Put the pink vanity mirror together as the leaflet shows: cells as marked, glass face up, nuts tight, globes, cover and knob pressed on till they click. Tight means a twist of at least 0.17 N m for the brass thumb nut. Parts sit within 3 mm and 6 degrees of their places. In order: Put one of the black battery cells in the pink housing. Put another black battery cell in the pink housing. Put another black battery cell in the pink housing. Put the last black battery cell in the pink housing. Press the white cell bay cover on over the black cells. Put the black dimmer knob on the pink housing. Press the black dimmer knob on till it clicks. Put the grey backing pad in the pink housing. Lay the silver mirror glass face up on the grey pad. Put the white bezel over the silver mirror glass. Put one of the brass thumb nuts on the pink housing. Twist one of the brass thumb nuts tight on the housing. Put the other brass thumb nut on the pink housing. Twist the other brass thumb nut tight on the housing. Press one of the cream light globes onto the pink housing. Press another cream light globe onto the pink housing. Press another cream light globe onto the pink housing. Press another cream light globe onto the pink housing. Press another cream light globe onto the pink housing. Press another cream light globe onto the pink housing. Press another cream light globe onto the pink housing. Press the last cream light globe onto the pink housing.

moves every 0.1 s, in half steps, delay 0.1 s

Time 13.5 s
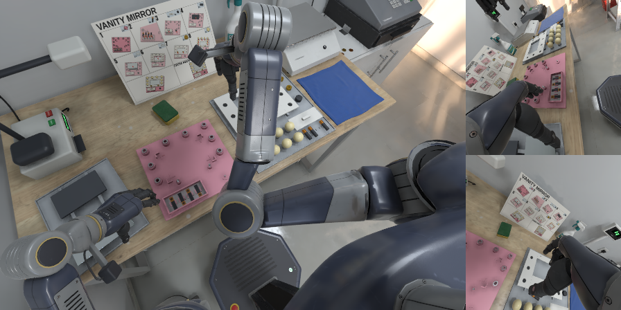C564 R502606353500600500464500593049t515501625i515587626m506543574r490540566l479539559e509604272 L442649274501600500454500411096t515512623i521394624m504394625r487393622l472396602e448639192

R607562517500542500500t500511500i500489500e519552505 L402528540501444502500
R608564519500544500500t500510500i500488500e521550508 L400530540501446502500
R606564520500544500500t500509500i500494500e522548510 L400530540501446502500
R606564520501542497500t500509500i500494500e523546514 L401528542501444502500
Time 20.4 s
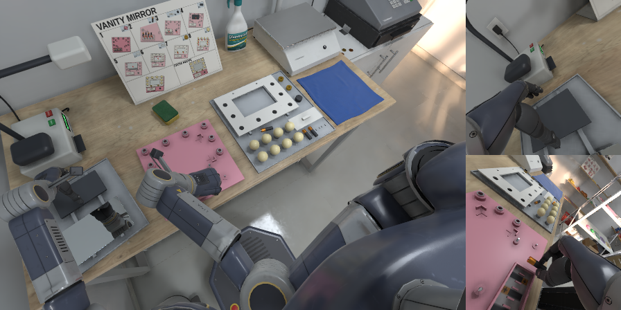C564 R483666300501600501587499550002t515534625i516557626m507545563r490543556l478541551e520610237 L380668300500600500564500423096t515512623i521394624m504394625r487393622l472396602e434634214

R455516487
R480520493
R497514497
hold
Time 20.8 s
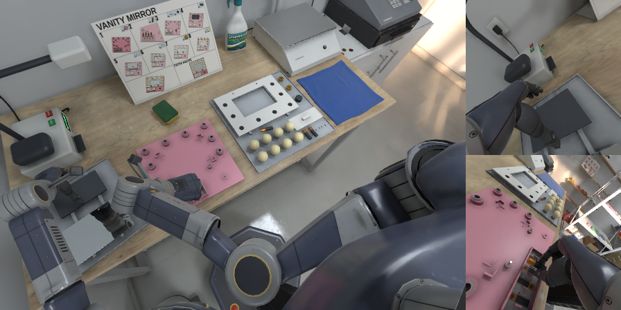C564 R472669298501600500587499549002t514533625i517557625m507545563r490543556l478541551e515607245 L380668300500600500564500423096t515512623i521394624m504394625r487393622l472396602e434634214

hold
hold
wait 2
R504498498
hold
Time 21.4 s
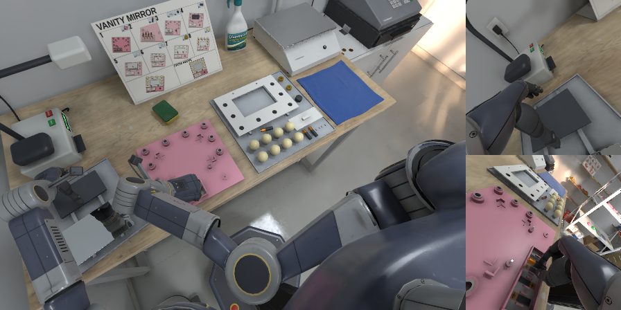C564 R472670298500600500587500549002t514533625i517557625m507545563r490543556l478541551e515608246 L380668300500600500564500423096t515512623i521394624m504394625r487393622l472396602e434634214

hold
R504500500
R502506499497504499500
R500514500495506498500
R500520500495506498500
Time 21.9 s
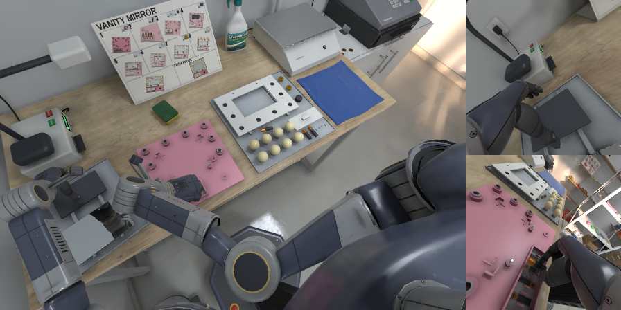C564 R472671297501600499588500548002t514533624i517557625m507545563r490543556l478541551e515608246 L380668300500600500564500423096t515512623i521394624m504394625r487393622l472396602e434634214

R502522499t504515495
R504516498
R504512498
hold
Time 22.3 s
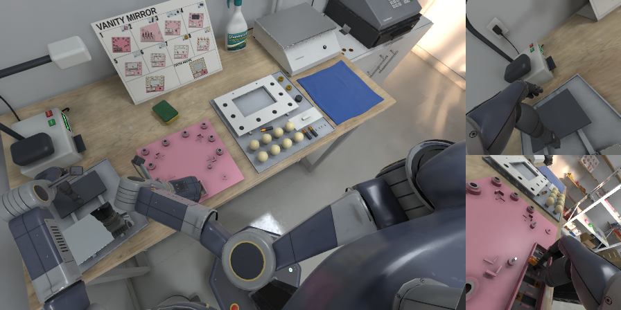C564 R471675297502600497589500546003t515533625i517556625m507545563r490543556l478541551e514609250 L380668300500600500564500423096t515512623i521394624m504394625r487393622l472396602e434634214

hold
hold
R505502496
R506500493
R507500491
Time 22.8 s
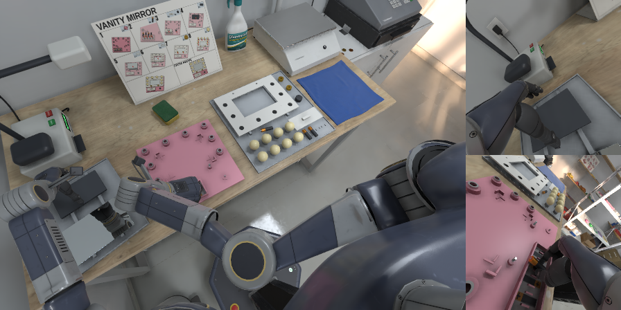C564 R471675297501600497589500546003t516533625i517556625m507545563r490543556l478541551e514609250 L380668300500600500564500423096t515512623i521394624m504394625r487393622l472396602e434634214

R507500491
R506500493
hold
hold
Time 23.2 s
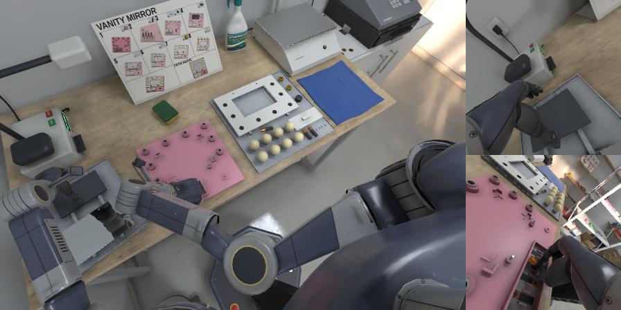C564 R472675296501600497589500546003t516533625i517556625m507545563r490543556l478541551e515609248 L380668300500600500564500423096t515512623i521394624m504394625r487393622l472396602e434634214

hold
R502500499492500497500
R500502500486500493500
R501502502483498492500
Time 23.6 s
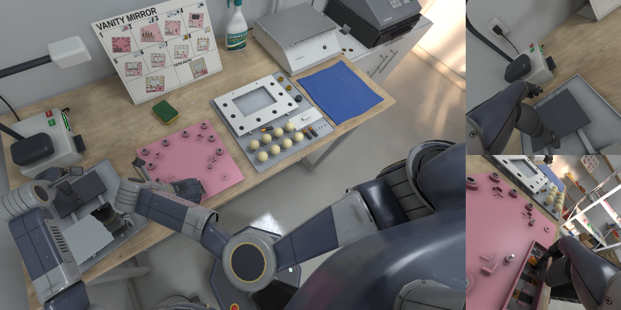C564 R472675296503600493589500546003t516533625i517556625m507545563r490543556l478541551e514609250 L380668300500600500564500423096t515512623i521394624m504394625r487393622l472396602e434634214

R501502502483498490500
R501504502483498490500
R501502502483498492500
R503502501
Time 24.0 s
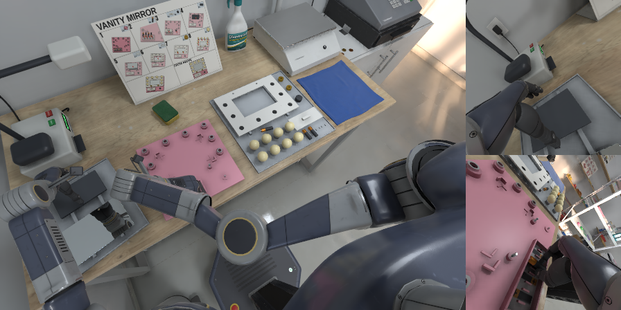C564 R472675296511598481588499547003t516533625i517556625m507545563r490543556l478541551e511607259 L380668300500600500564500423096t515512623i521394624m504394625r487393622l472396602e434634214

hold
hold
R504498498
hold
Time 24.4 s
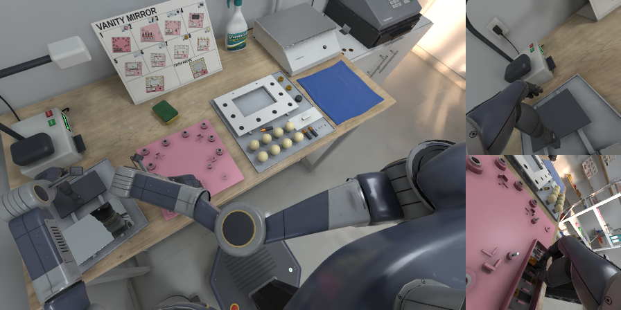C564 R472675296512597479588499547003t516533625i517556625m507545563r490543556l478541551e510607262 L380668300500600500564500423096t515512623i521394624m504394625r487393622l472396602e434634214

hold
hold
Rt501509498i501491497
Rt500502500i500498500
Rt500499500i500501500
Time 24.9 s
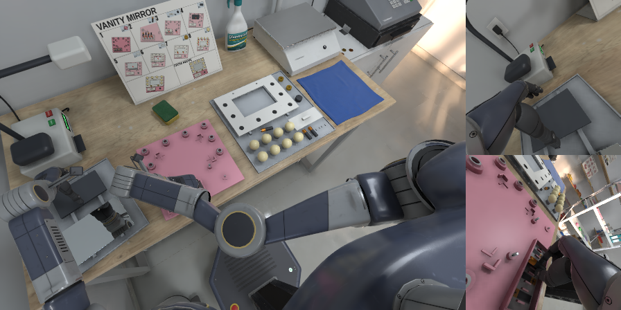C564 R472675296512597479588499547003t516532625i517557625m507545563r490543556l478541551e510607261 L380668300500600500564500423096t515512623i521394624m504394625r487393622l472396602e434634214

Rt500498500i500503500
Rt501497499i500504499
Ri500503500
hold
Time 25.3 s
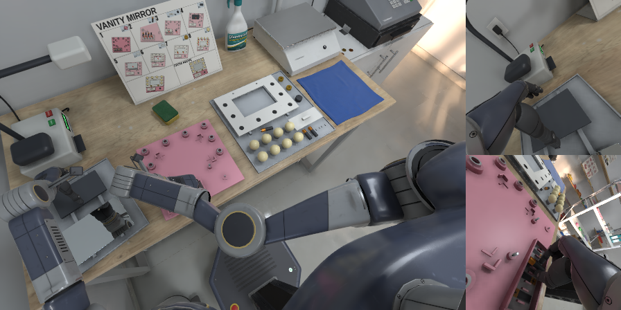C564 R472675296512597479588499547008t516530624i517560625m507545563r490543556l478541551e510607261 L380668300500600500564500423096t515512623i521394624m504394625r487393622l472396602e434634214

Rt500498500
R509492501
R521476504
R540468507t500501501i499501500m500499504r500498504l500500502
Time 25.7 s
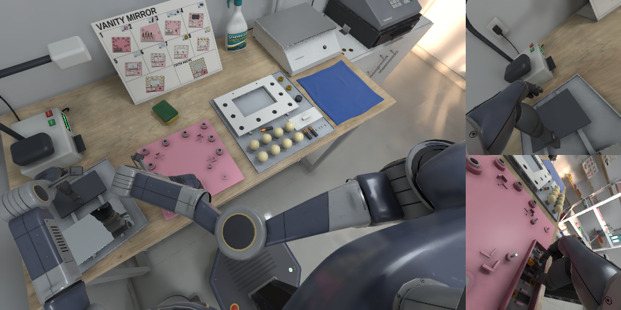C564 R473674296512597479588499547010t516528624i517561626m507545563r490543556l478541551e511607260 L380668300500600500564500423096t515512623i521394624m504394625r487393622l472396602e434634214

R568476512503498501500t500502500i499502500m500499506l500499503
R590484518505498502500i499502500m500499507r500498507l501498506e533518425
R605488523506500504500i499501500m500500504r500500504e534506427
R618492528505500502500t499501500r500500504l500500503e538512436
